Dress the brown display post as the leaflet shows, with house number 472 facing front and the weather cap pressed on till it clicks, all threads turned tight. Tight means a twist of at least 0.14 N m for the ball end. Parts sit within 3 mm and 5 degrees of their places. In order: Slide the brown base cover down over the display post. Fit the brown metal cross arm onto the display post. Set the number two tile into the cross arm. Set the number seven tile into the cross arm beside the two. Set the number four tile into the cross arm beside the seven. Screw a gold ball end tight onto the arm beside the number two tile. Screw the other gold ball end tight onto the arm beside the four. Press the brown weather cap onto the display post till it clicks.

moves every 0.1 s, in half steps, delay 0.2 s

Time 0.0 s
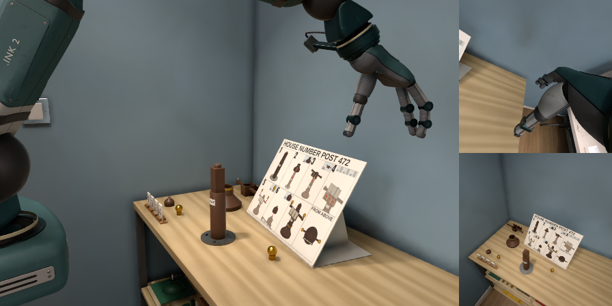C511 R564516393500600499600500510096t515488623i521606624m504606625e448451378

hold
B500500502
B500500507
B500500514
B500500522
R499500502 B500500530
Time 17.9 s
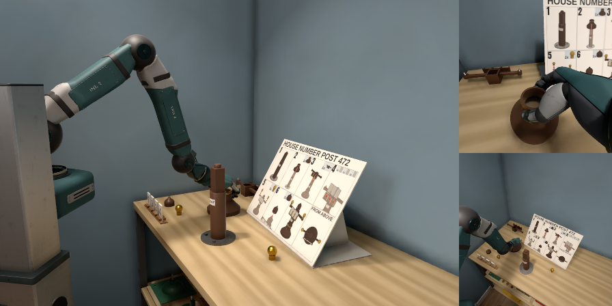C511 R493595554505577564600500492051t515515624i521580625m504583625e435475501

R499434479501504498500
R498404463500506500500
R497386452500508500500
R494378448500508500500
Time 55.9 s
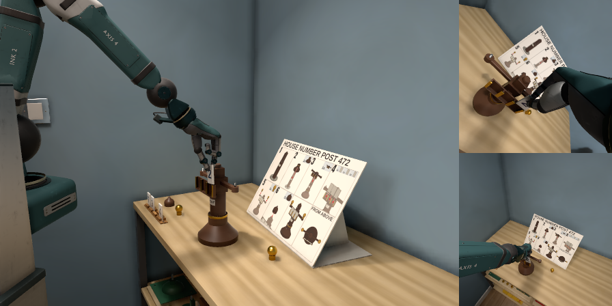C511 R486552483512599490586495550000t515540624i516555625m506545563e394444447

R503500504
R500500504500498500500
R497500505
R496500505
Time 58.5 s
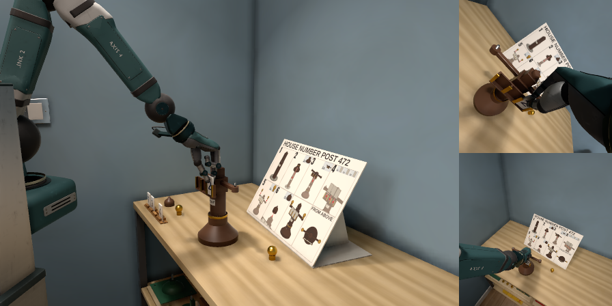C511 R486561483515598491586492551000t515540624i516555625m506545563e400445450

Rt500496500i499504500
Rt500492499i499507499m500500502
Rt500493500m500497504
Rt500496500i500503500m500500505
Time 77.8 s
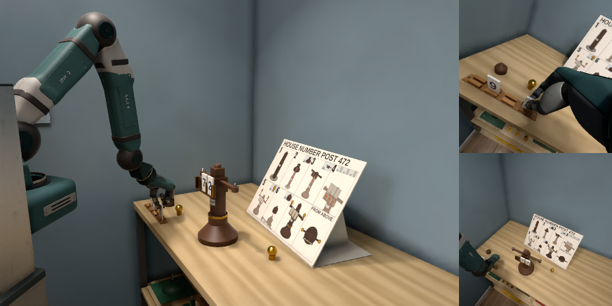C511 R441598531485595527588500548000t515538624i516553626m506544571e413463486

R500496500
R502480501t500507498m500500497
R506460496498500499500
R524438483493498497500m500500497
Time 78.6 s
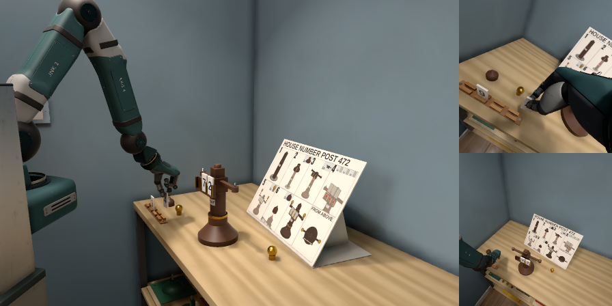C511 R447584527489597522587499549000t515537624i516553626m506544564e407455475

R567408457482494491500
R567412459484494492500
R562420459486496493500
R550448460488500497500t501508498m500500499
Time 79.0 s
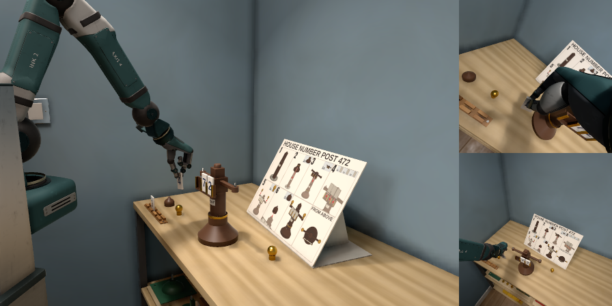C511 R461565518494599510585500552000t515537624i516553625m506545563e399447460

R535478464492502498500
R519494478496502498500
hold
R502500496
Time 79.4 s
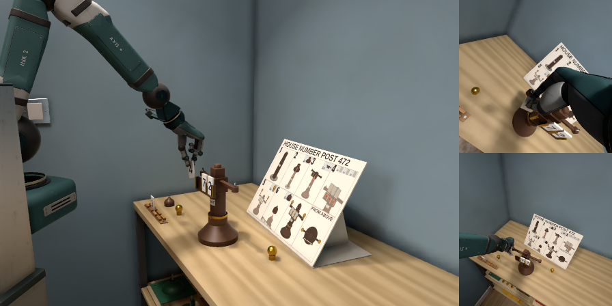C511 R470556511497600503585501552000t515538624i516553626m506545563e395444454

hold
hold
hold
R503500495503506499500
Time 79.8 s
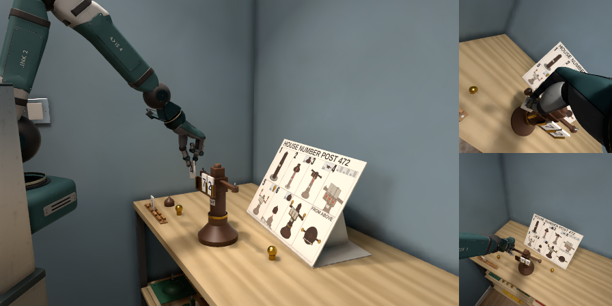C511 R470556511497600503585501552000t515538624i516553626m506545563e395444454

R508498488504510500500
R511496483506512501500
R511494481507512499500
R511494481504508497500
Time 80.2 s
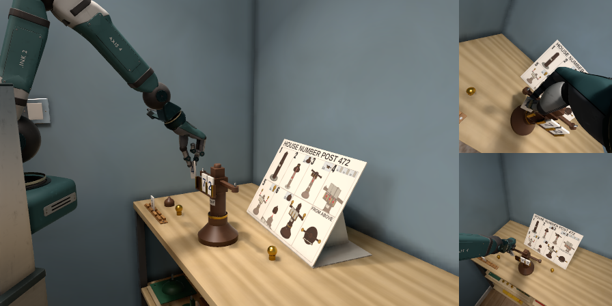C511 R471556509497600506588500548000t515538624i516553626m506545563e395444453

R511494483
R506496487498502499500t502508497
R503496495
R498486499
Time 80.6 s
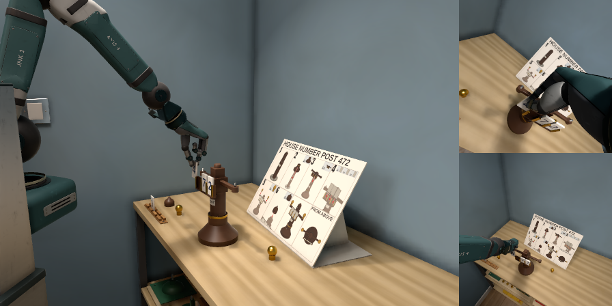C511 R473555506499600508590498544000t515538624i516553625m506545563e394444452

R497476501498498499500
R505476489496498498500
R514482476495498497500
R518494473495500497500
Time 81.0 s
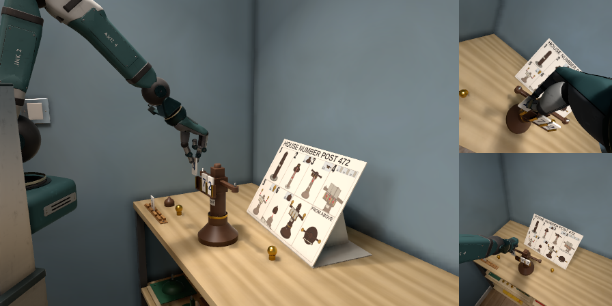C511 R473551505499600507590498544000t515537624i516553625m506545563e392443450

R514504476495500497500
R509506486
hold
hold
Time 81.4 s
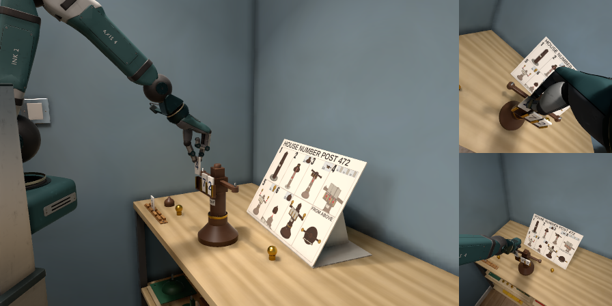C511 R476550500501600504589498545000t515537624i516553625m506545563e391443449

R501500498
hold
R503502495500500496500
R503504490502498492500
R502504492
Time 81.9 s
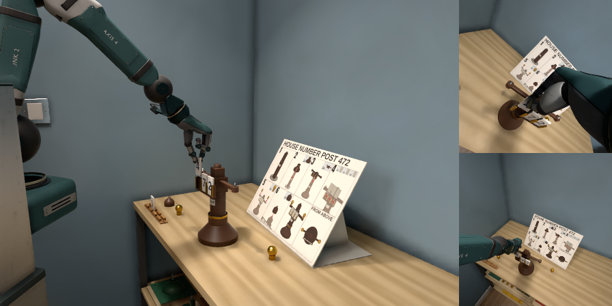C511 R477551500501600503589497545000t515537624i516553625m506545563e392443449

R502506496
R500508500500500500500
R500508500
hold
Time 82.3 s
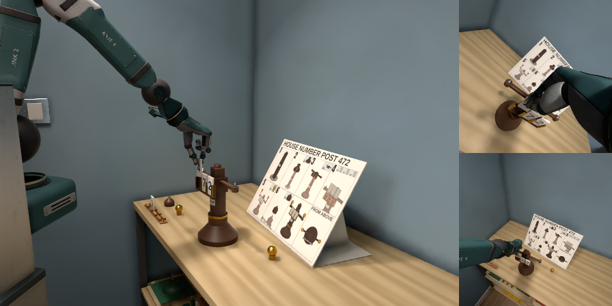C511 R477552499505600504589494545000t515537624i516553625m506545563e392443449

hold
R504500502
hold
R503500504
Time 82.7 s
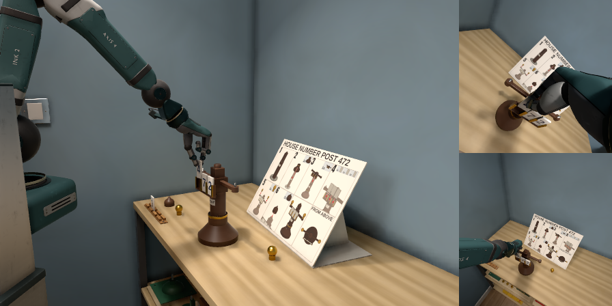C511 R477553499505600504589494545000t515537624i516553625m506545563e392443449

R497500505
R497500505500498500500i501493498
R497500505
R498504504
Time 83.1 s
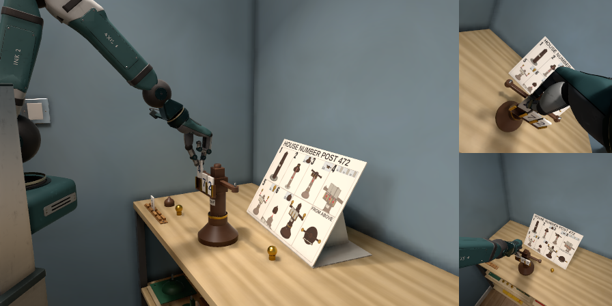C511 R477553500505600504589494546000t515537624i516553625m506545563e393444450

R497506501
R498508499
R499508497
R501506498
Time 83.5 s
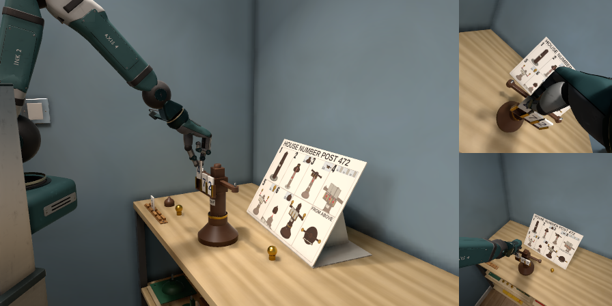C511 R477553500505600504589494546000t515538624i516553626m506545562e393444450

hold
hold
hold
R499508497499498497500
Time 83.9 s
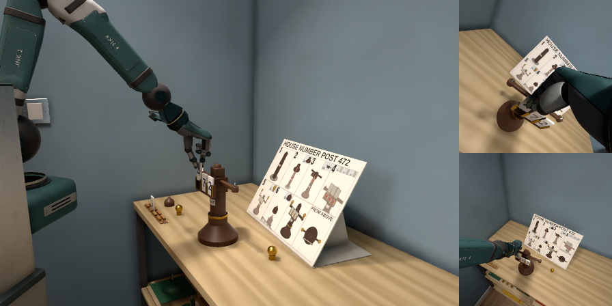C511 R477555500505600504589494546000t515538624i516553626m506545562e394444450

R500516496500498496500
R500522496501498494500
R500522496500498496500
R499520497499498497500
R501514498
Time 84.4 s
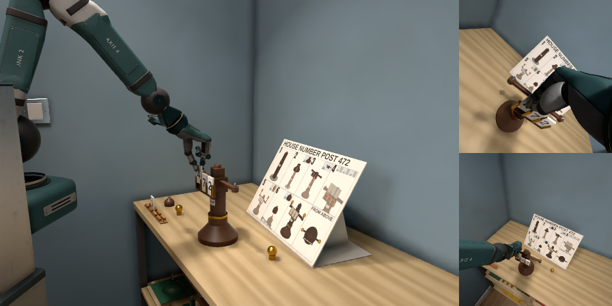C511 R477557499507600504588492547000t515538624i516553626m506545562e395444451

R500508500
hold
hold
hold
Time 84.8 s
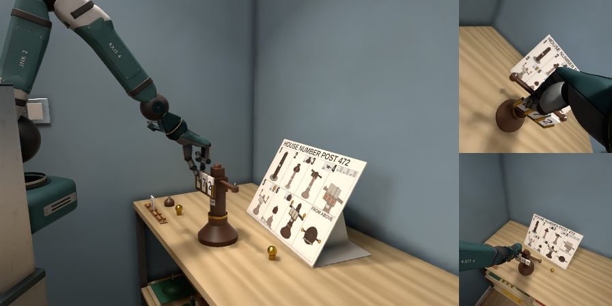C511 R477560499509600504587491548000t515538624i516553626m506545562e398445452

Rt501504499i501496499
Rt500499500i500499500
Rt500498500i500502500
Rt500496500i499505500
Rt500493500i499510499m500499503
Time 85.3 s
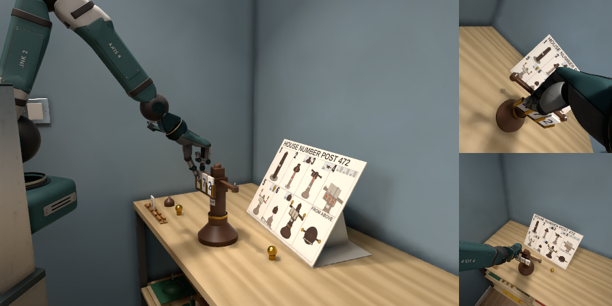C511 R477560499508600504587491548000t515536624i516554626m506545562e398445452

Rt500493500i498513498m500499507
Rt500498500i499508498m500499507
Rt500501500i500502500m500500503
R500492500m500500502
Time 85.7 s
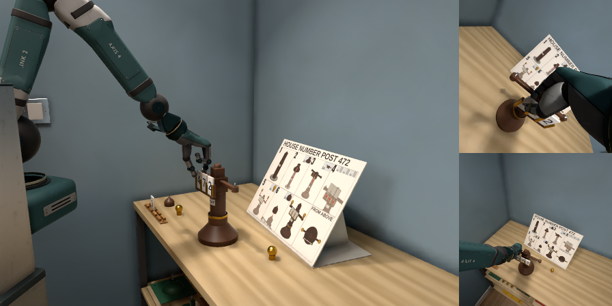C511 R477560499508600504587491548008t515529624i515562625m506544567e398445452

R500478500m500500502
R500458500
R500440500m500500502
R500438500m500500502
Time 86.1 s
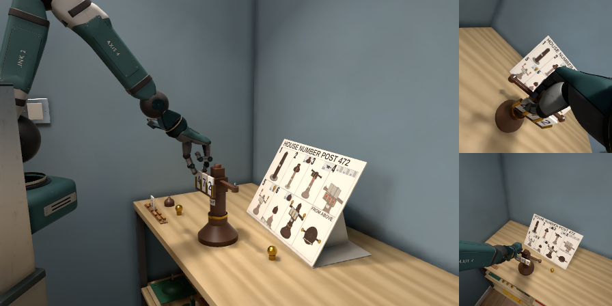C511 R477557499508600504587491548007t515531624i516563626m506543571e396444451

R500452500m500500502
R500470500m500500502
hold
hold
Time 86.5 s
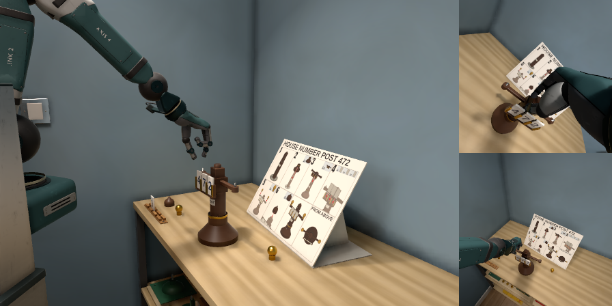C511 R477546499509600504587491548007t515531624i516563625m506543573e388443447

hold
Rt500499500i500502500m500500501
Rt500490502i500513502m499500509
Rt499475502i502527502m498513533
Rt500465500i505534500m497541547
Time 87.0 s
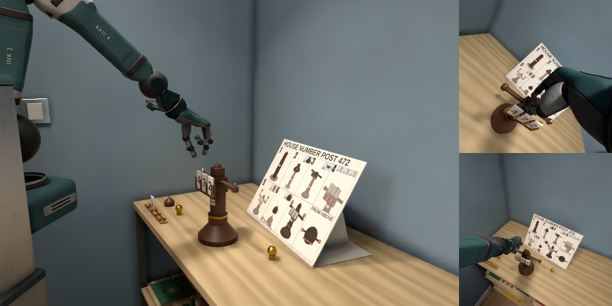C511 R477546499508600504587491548008t515530624i516564626m506543575e387442447

Rt501470498i507528497m500560537
Rt501480496i506516496m502541517
Rm503523501
Rm501510499
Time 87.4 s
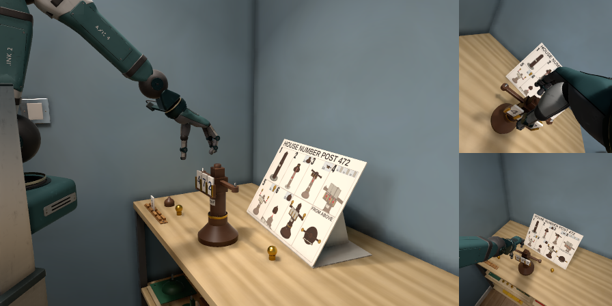C511 R477546499508600504587491548086t515495625i521602626m504591626e387442447

hold
hold
hold
hold
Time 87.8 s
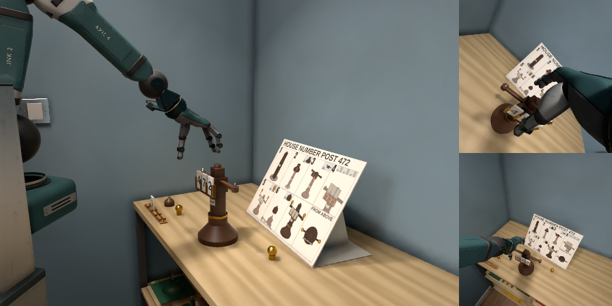C511 R477546499509600504587491548096t515488623i523601626m506606625e387442447

R484502515488484501500t500516502i501492500m500489500
R466506530477466502500t500518502i501491500m500487500
R451518550465446503500t500515501i500491499m500488500
R445530562460434505500t500511500i500492499m500488500
R450546571457426506500t499512500i500489500m500488500
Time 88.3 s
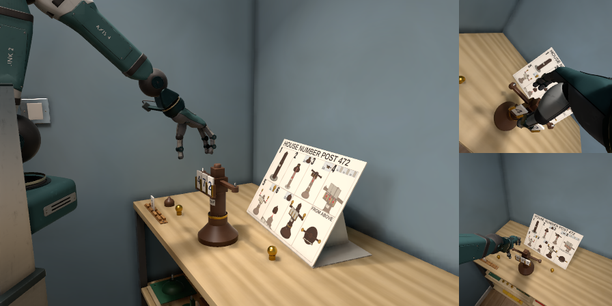C511 R472547502508600494578498562076t516503625i524593626m506595625e387442447

R455558574457422506500t500513500i500488500m500488500
R459568576458420504500t500511500i500488500m500488500
R463574577460420505500t500504500
R465582576462420506500t500502499i500498500m500498500
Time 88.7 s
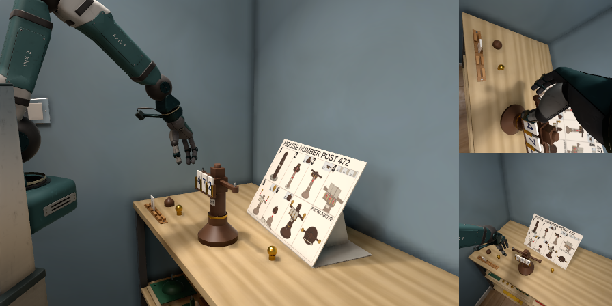C511 R463556515515594469536524590048t515517625i524580626m506580625e395445456

R468586576463420507500t500502500i500496500m500496500
R471586575467418508500t500502500i500498500m500498500
R471586573469418509500t500507499i500495499m500496499
R471588568471420510500t500502500i500498500m500499500
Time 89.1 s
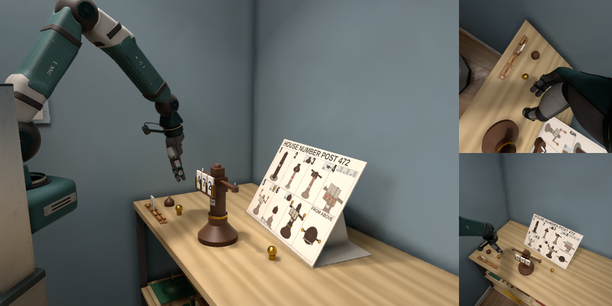C511 R458573530533585458480550585037t515521624i524573625m506573625e406454475

R475588561474428512500t500506499i500496500m500497500
R484576541485452508500t500501500i500500501m500499500
R492558521494476504500t500498500i500501500
R497532505i500501500
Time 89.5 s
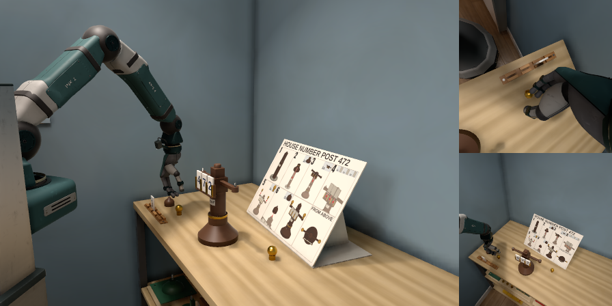C511 R453591543548580464438560550029t515526624i524570625m506570625e412470494

R500510500500498500500
R501500498
hold
R500502500
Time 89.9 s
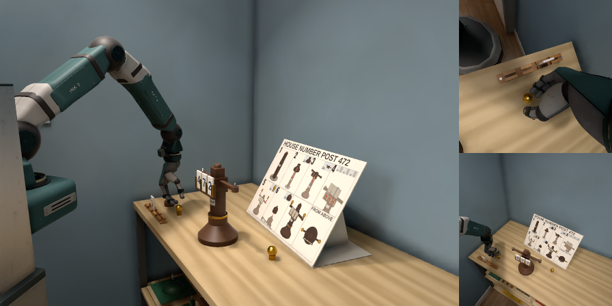C511 R453597545550580466434560545032t515523624i524571625m506570625e414476499

R501516498
R502530496
R504536497
R502534501
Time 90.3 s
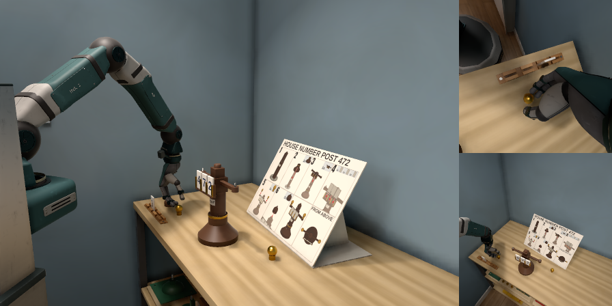C511 R453599545550580466434560545032t515523624i524571625m506570625e414477500

R500522500
hold
hold
hold
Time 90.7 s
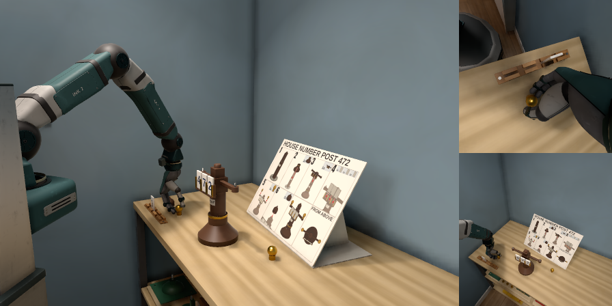C511 R453605545549580466434560545032t515523624i524571625m506570625e416481502

Rt500504501i500495500m500496501
hold
Rt500505500i500494500m500496500
Rt500506500i500494500m500494500
Rt500506500i500494500
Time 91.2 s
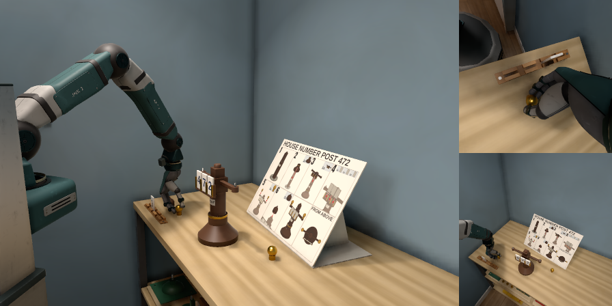C511 R453605544550580466434560545025t515526625i524566626m506567626e416481502

Rt500500499i500494500m501500500
Rt500506498i499498499m500498498
Rt501511497i499496498m500496498
hold
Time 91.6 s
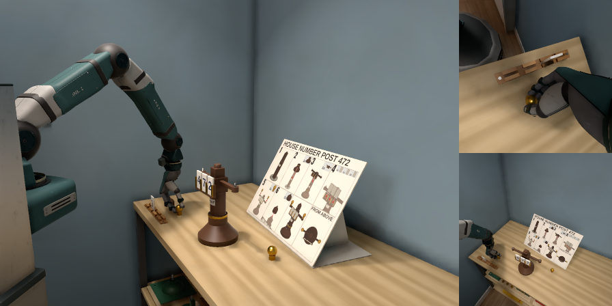C511 R453605544550580466434560545021t515527625i524562626m506565626e416481502

hold
R505476494m500495498
R510450485
R522418468500502500500i499494498
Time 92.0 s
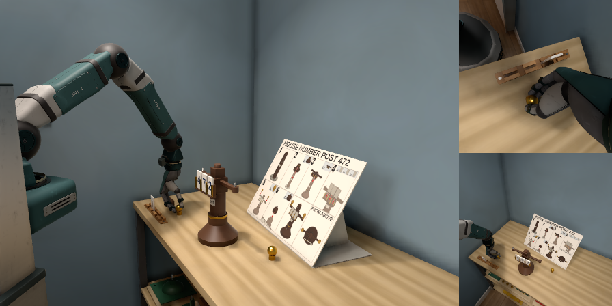C511 R453604544550580466434560545018t515530624i524562626m506565625e416481502

R532396453500504500500
R540382444500504500500t501510497m500494498
R541380442499504502500t501512497i499494498
R541382442499504502500i499493498m499493497
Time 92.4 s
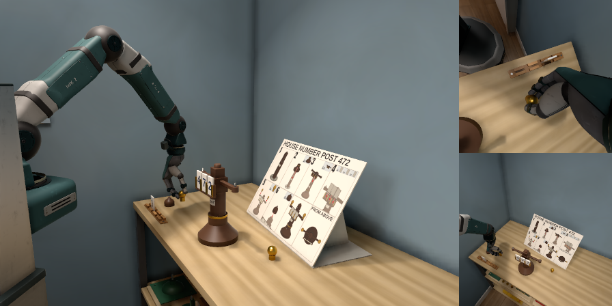C511 R457590538549580466435560546018t515530624i524562625m507564625e414470493

R541382442499504502500
R542382440500506500500
R546384438500506500500t502512497
R552392430499508502500
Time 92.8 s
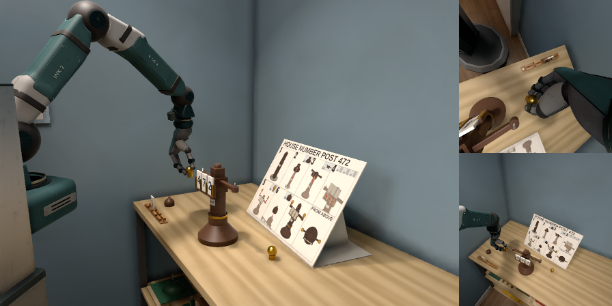C511 R467562525548580464436560548017t515531624i524562625m506564625e411458479

R558408421499510502500
R569436409499512502500
R576464399500514500500
R578500393500518500500
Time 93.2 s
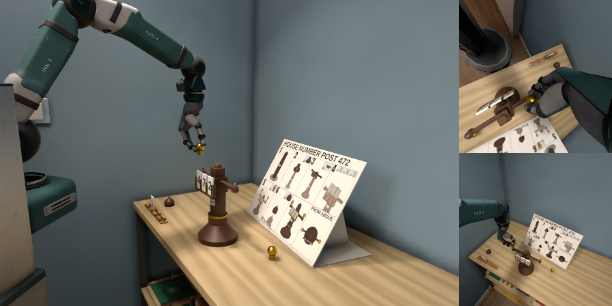C511 R478541509546580461439560552017t515531624i524562625m506564625e408452467

R578530393500518500500
R576546397500516500500
R569552407500516500500
R547554436
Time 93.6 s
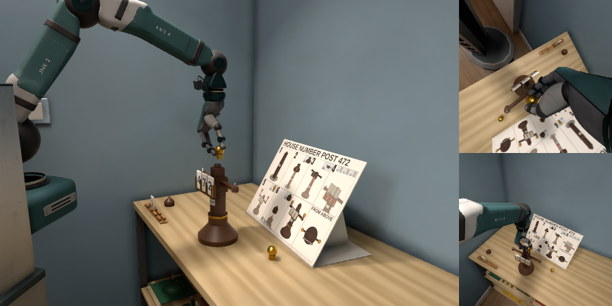C511 R494543487541580456446560558017t515531624i524562625m506564625e414452460

R523550467500506500500
R508530488
R502512496
hold
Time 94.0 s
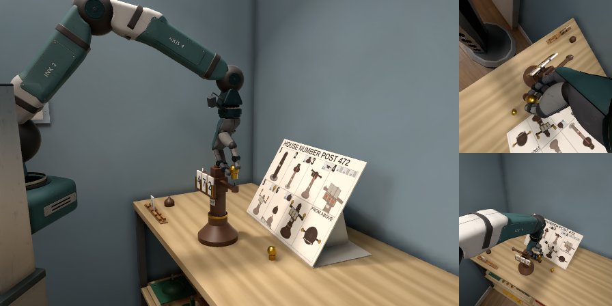C511 R502553475538580453449560562017t515531624i524562625m506564625e423457458

hold
R501506503
R501512503
R500516500
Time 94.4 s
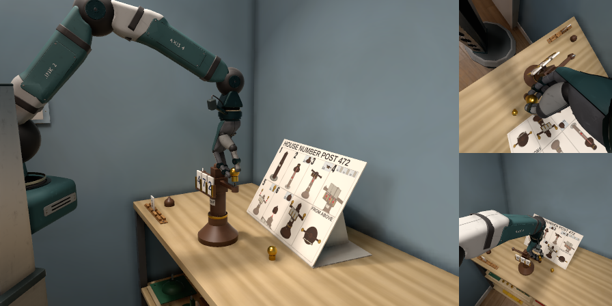C511 R502554475538580453450560562017t515531624i524562625m506564625e424457458

R498514499
hold
hold
hold
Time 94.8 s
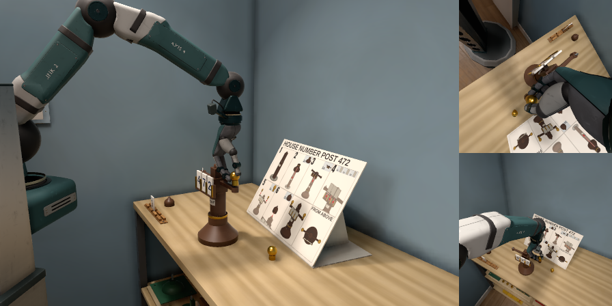C511 R502557475538580453450560562017t516530624i524562625m506564625e425458458

hold
R503502499500524500500
R505504498500554500500
R509504500500586500500
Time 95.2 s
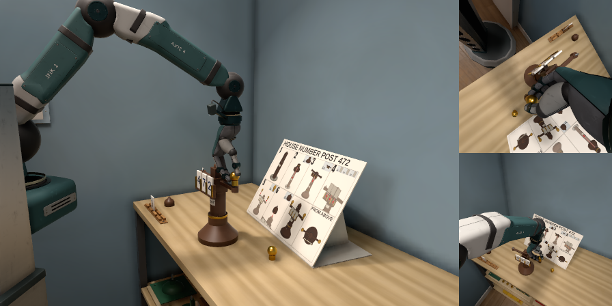C511 R502557475537580453451560563017t516530624i524562625m506563625e425458458

R513502500500608500500
R516502499500620500500
R515502496500622500500
R512502493501622498500
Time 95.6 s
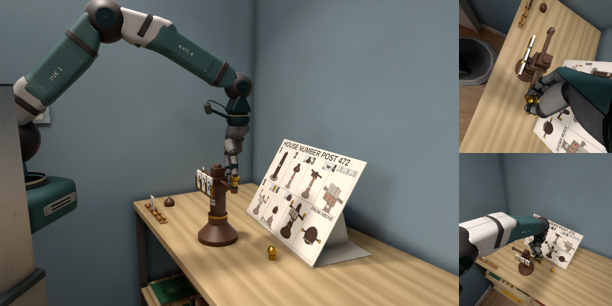C511 R503557475500580440499560580017t516530624i524562625m506564625e429461458

R511502490501622498500
R509502486500622500500t501512496m501495498
R507502486500622500500
R503502484500622500500
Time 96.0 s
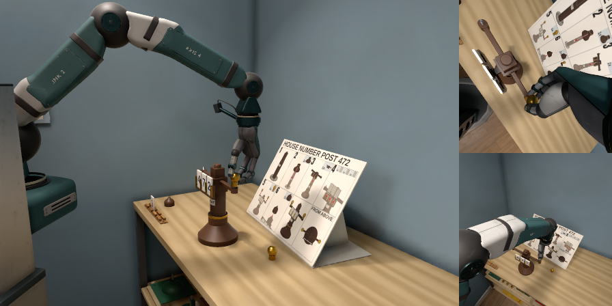C511 R504557475454580462561560551017t516530624i524562625m506563625e433464456

R499502484500622500500
R496502485500622500500
R493502488500622500500
R490502489500622500500
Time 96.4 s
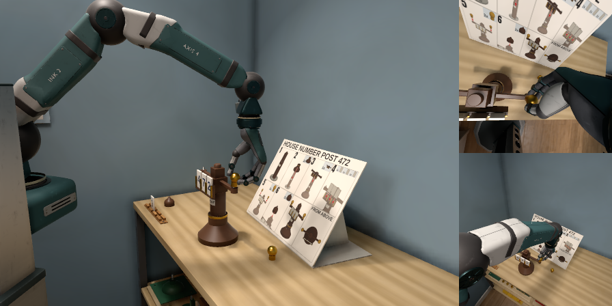C511 R504557473441580512578560485017t515530624i525561625m507564625e432463453

R486502491500622500500t501512497i498493498
R485502495500622500500
R486502498500622500500
R486502502500622500500
